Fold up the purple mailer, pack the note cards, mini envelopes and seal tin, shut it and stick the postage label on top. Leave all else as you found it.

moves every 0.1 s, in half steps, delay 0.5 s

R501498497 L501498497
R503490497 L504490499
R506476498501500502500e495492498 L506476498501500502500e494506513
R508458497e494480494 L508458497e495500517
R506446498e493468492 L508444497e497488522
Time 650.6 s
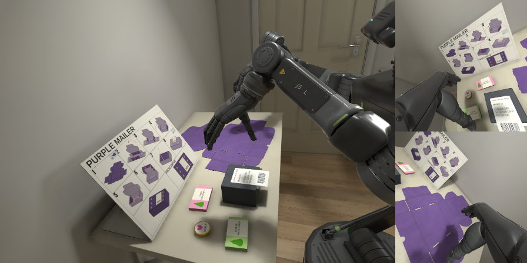C527 R546583500500600501400500502096t515488623i521606624m504606625r487607622l472604602e616578547 L509578387500600500600500498096t515512623i521394624m504394625r487393622l472396602e569563323

R504448499e493466492 L506448498e500480523
R501454497e495466491 L501456497e501480521
R499454498e500462494 L499456498e504474518
R501458497e502462495 L499458498e505472515
R501460497e501464496 L501462497e505474515
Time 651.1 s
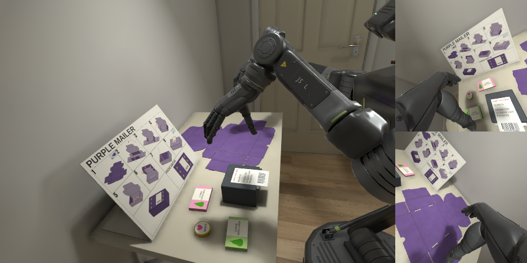C527 R546575500499600501400499502096t515488623i521606624m504606625r487607622l472604602e614574546 L510570387499600501600501498096t515512623i521394624m504394625r487393622l472396602e568562326

R501460497e500464494 L501462497e504476518
R499458498e500462494 L499460498e503478520
R499466498e505464496 L497468499e503482520
R499482498500500500500e506476498 L499484498e499500520
L499498498499500498500e498512513
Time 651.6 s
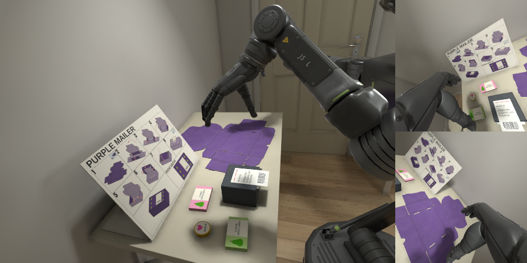C527 R546564500499600501400499502096t515488623i521606624m504606625r487607622l472604602e614565544 L510559387499600501600501498096t515512623i521394624m504394625r487393622l472396602e569555330

L501502497
R501496497
R501494497500500500500
hold
B499498496
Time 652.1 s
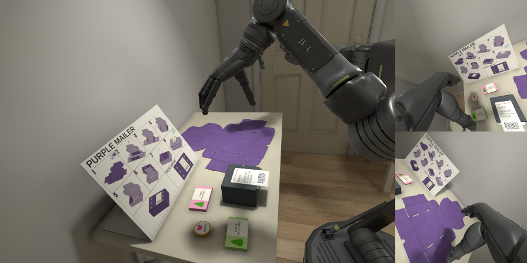C527 R546558500499600501400499502096t515488623i521606624m504606625r487607622l472604602e615558543 L510553387500600500600500498096t515512623i521394624m504394625r487393622l472396602e570553335

B495490484
B489480466
B484471450
B480465439
B478461433
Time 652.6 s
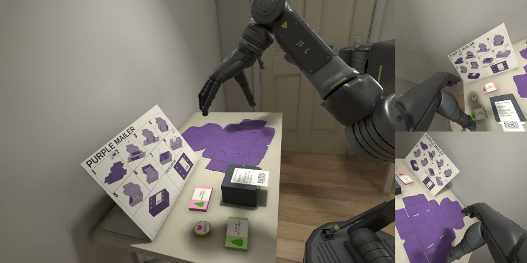C527 R546558501500600501400500502096t515488623i521606624m504606625r487607622l472604602e615558544 L509553387500600500600500498096t515512623i521394624m504394625r487393622l472396602e569553336

B478461434
B481466441
B485473452
B490482468
B495491485
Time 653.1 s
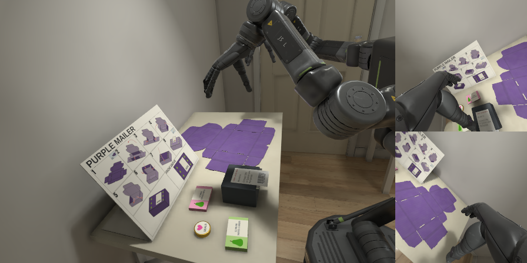C527 R573558535500600501402500521096t515488623i521606624m504606625r487607622l472604602e650558564 L517553430500600500598500479096t515512623i521394624m504394625r487393622l472396602e566553368

hold
hold
hold
hold
hold
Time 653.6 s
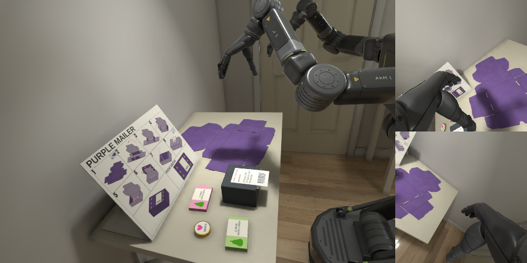C527 R601558558499600500406499535096t515488623i521606624m504606625r487607622l472604602e679558575 L529553463500600500594500465096t515512623i521394624m504394625r487393622l472396602e568553393

hold
hold
hold
L501498496
hold
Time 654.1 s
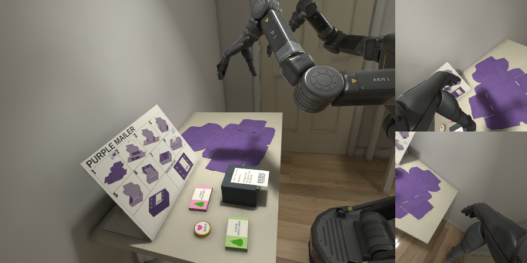C527 R600558557500600501406500535096t515488623i521606624m504606625r487607622l472604602e679558575 L528553462500600500594500465096t515512623i521394624m504394625r487393622l472396602e568553394

R501498496499502503500
R497498491495502504500
R492498484491504505500 L501498497
R488498479488506507500e500498500
R484498474484506510500e504498501
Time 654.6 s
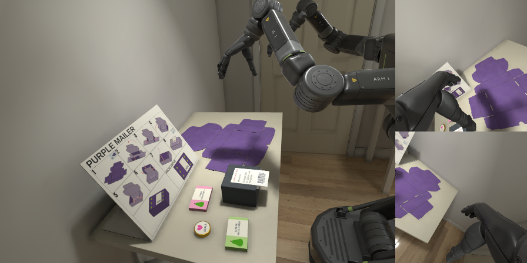C527 R600558557500600501406500535096t515488623i521606624m504606625r487607622l472604602e679558575 L528553462501600500594500465096t515512623i521394624m504394625r487393622l472396602e568553394

R483498470481508511500e509496501
R481498466477510513500e504500501
R482496462473512514500e502500499
R478496457469512513500e504500501
R476492451462514514500e504498501
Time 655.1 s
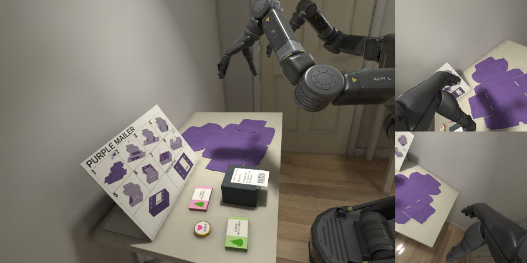C527 R597558554495600494408498538096t515488623i521606624m504606625r487607622l472604602e679558575 L528553462500600500594500465096t515512623i521394624m504394625r487393622l472396602e568553394

R477492449458514513500e504502501
R478490444453516513500e509498501
R479488442448516510500e509498501
R480484439444518510500e509500501
R483484440439520507500e506502500
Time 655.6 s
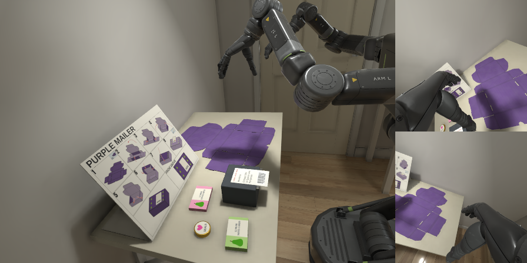C527 R591558543481593468413499549096t515488623i521606624m504606625r487607622l472604602e680557575 L528553462500600500594500465096t515512623i521394624m504394625r487393622l472396602e568553394

R485480440433520503500e509502501
R487476441428520501500e509502501
R490474444425518497500e511500500
R492472448421518492500e511498500
R494468453417518487500e511496500
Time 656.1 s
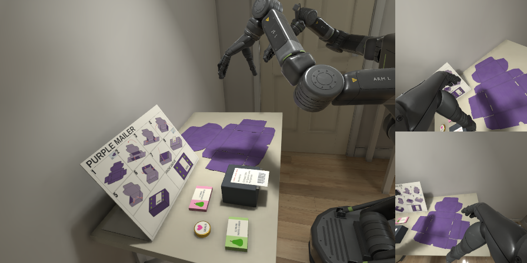C527 R584554527466566433420518558096t515488623i521606624m504606625r487607622l472604602e682557575 L528553462500600500594500465096t515512623i521394624m504394625r487393622l472396602e568553394

R496470459411518483500e511500500
R496470465408518480500e511500500
R498470471406516476500e509504501
R500470481405514473500e511500500
R500476487402510470500e511500500
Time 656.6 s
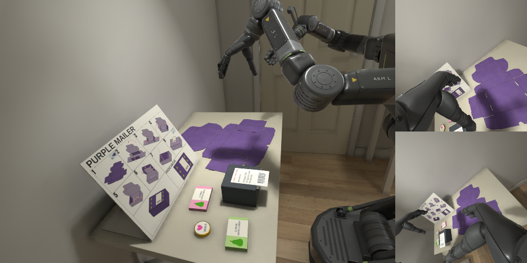C527 R581546512454512412432559544096t515488623i521606624m504606625r487607622l472604602e685557575 L528553462500600500594500465096t515512623i521394624m504394625r487393622l472396602e568553394

R500478494401508468500
R500484500398506465500
R500484506395506463500
R497486510391502463500
R494482513384498461500
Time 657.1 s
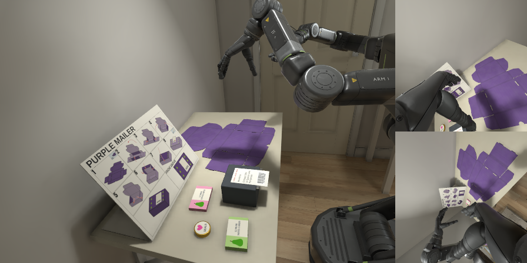C527 R579536507439455435452587486096t515488623i521606624m504606625r487607622l472604602e688557576 L528553462500600500594500465096t515512623i521394624m504394625r487393622l472396602e568553394

R483480517373496461500e483498500
R471478521370496464500e468496499
R459484523376500468500e455496499
R454496525387502469500e450492497
R454510525397506467500
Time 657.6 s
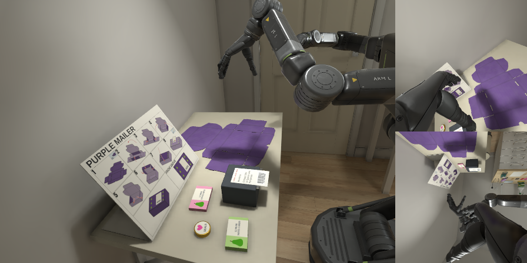C527 R578532512418443491476548415096t515488623i521606624m504606625r487607622l472604602e689557576 L528553462500600500594500465096t515512623i521394624m504394625r487393622l472396602e568553394

R458524524405510466500
R463538520413514465500e450494490
R467552516418516466500e454492491
R472562512423520464500e454490489
R479570507430522464500e455492488
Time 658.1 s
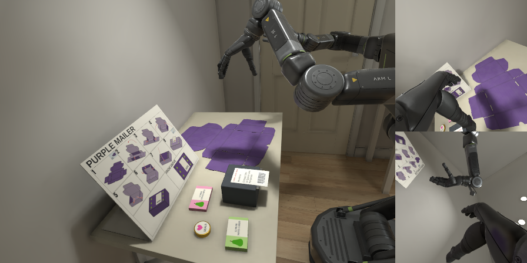C527 R567532520406488533476453415096t515488623i521606624m504606625r487607622l472604602e678556575 L528553462501600500594500465096t515512623i521394624m504394625r487393622l472396602e568553394

R488572502438524463500e460488489
R499572496445524465500e464490489
R506570494451524465500e463492486
R512568491457526464500e466488487
R517560489464526466500e468490488
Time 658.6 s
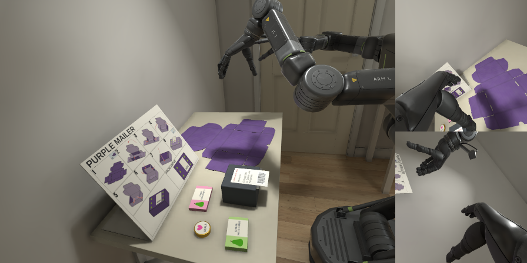C527 R558549525417544534446422470096t515488623i521606624m504606625r487607622l472604602e667554572 L528553462500600500594500465096t515512623i521394624m504394625r487393622l472396602e568553394

R523558487469524468500e469492486
R526550489475522471500e477490489
R526542489480520473500e476490487
R526538490485520476500e480494492
R526534489488516479500e479496488
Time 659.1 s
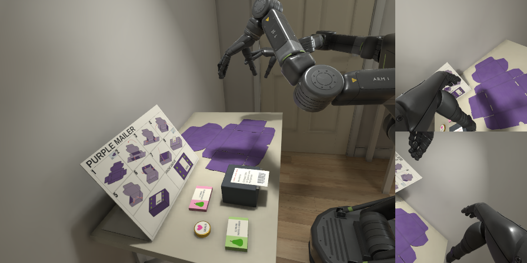C527 R561569523444580523422440517096t515488623i521606624m504606625r487607622l472604602e658551569 L528553462500600500594500465096t515512623i521394624m504394625r487393622l472396602e568553394

R523524492489514483500e484498491
R521516493493512486500e490494495
R517514494496510489500
R513508495497506492500
R508504497
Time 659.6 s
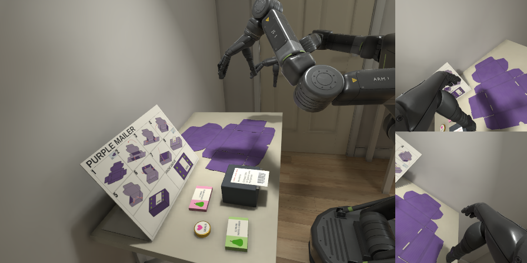C527 R568582521468593515416464540096t515488623i521606624m504606625r487607622l472604602e653550567 L528553462501600500594500465096t515512623i521394624m504394625r487393622l472396602e568553394

R503500497499500498500
hold
hold
hold
hold
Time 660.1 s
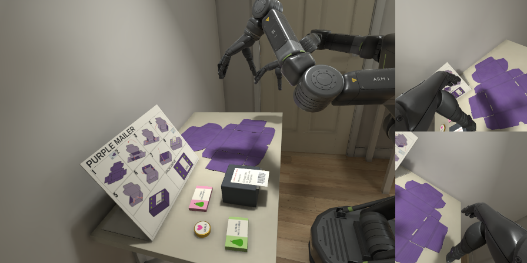C527 R572585520477596513416474548096t515488623i521606624m504606625r487607622l472604602e651549566 L528553462500600500594500465096t515512623i521394624m504394625r487393622l472396602e568553394

hold
R503494497
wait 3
R463518509503494508500t500505501i500495501m500494500r500494500l500496502 L477534508502508512500t500495501i500505501m500506500r500506500l500504502
R422536520507488514500t500511501i500489501m500489500r500489500l500492504 L451568518504514524500t500489501i500511501m500511500r500511500l500508504
R401548525509484518500t500508501i500488501m500488500r500488500l500492504e483536493 L436592523506518530500t500492501i500512501m500512500r500512500l500508504
R401546525509484520500t500506500i500495500m500495500r500495500e482532492 L436588523508518529500t500494500i500505500m500505500r500505500
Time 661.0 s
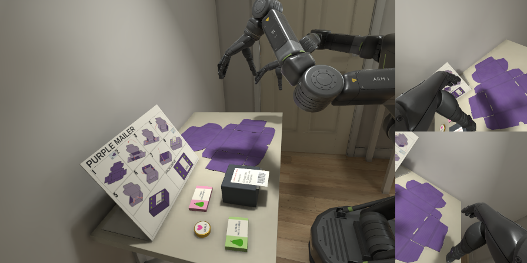C527 R572585519478597513416474548096t515488623i521606624m504606625r487607622l472604602e650549566 L528553462500600500594500465096t515512623i521394624m504394625r487393622l472396602e568553394

R405544526509484520500t500505500i500497500m500495500r500496500l501496502e479536488 L440588522508516529500t500495500i500503500m500505500r500505500l500504502
R407544525508484523500t500510501i500496500m500498500e478542487 L442586521511516530500t500490501i500504500m500502500r500503500
R405546526508484523500t500502500i500499500r500498500l500499501e475544484 L440586522513516529500t500498500i500501500r500502500
R405546526506482521500t500507500i500497500m500498500r500499500l500499500e471546479 L437586521512516528500t500492500i500504500m500502500r500501500
R403548526506484521500t500498500i500501500m500499500e466550472 L437590521512516528500t500502500i500499500m500501500
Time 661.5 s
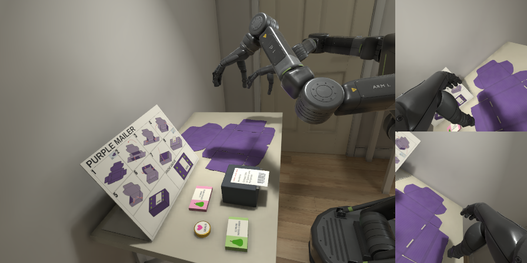C527 R559591523469594515415466541084t515497624i521595626m504597625r488597622l472598606e648554565 L519564466487599503590513458084t515503624i521405626m504404625r488403622l472402606e568562390

R408548527506486521500t500498500e464552466 L437588521515516529500t500502500
R420552525504488518500i500501500e463550462 L438588522516514526500
R433558526502492512500e466552459 L440586522515512524500
R444562527 L442580523511510519500
R456562524 L449576525509508514500
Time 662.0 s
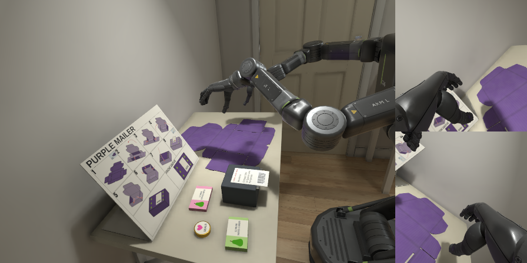C527 R533603529451586515418449526073t515504625i521592626m504593625r488593622l473593608e642564561 L502587472464592515576538448073t515496625i521409626m504408625r488407622l472406608e570579385

R476540515 L452574526
R494514506501500502500 L459566523
L475534513
L492506503501498502500
L501494497
